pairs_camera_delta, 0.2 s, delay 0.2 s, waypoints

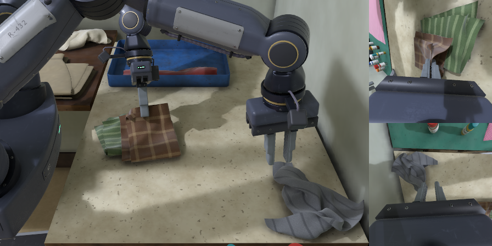R 173 60 698, 10 80 59, -99 15 -4, 22. L -101 -28 960, 9 99 4, -15 -3 99, 3. Base. Camera 611, 0 -81 -59

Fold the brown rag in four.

R: position x=+0 y=+0 z=+0 rotation rx=-0.4 ry=-0.1 rz=-0.2 | L: position x=-1 y=+3 z=+9 rotation rx=-2.5 ry=+0.0 rz=+0.0 grip=+1 | base forward=+0 left=+0 turn_left=+0.0
